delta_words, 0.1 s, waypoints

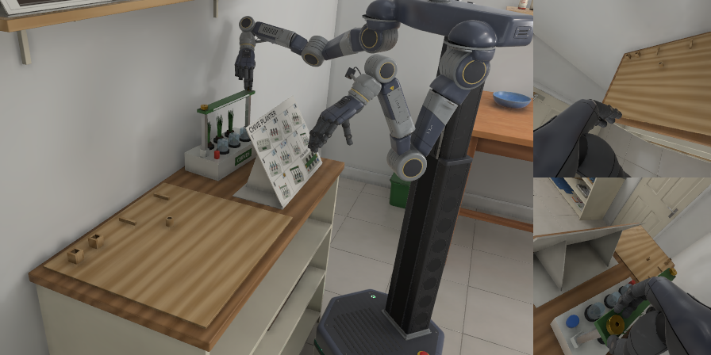R -44 554 1935, 0 100 0, -4 0 -100, 31, tips 15 24 125, 24 70 126, 7 70 126, -10 40 66, -21 39 60. L 203 510 1250, 0 100 0, 93 0 36, 96, tips 15 12 123, 21 -106 124, 4 -106 125, -13 -107 122, -28 -104 102. Base. Camera 835, 2 45 89, 100 -5 0

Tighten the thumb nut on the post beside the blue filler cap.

R right 1 down 1 tipaway 0 open 1t500500500i500500500m500499500r500500499l500500500 L right 0 tipaway 0 B500500500
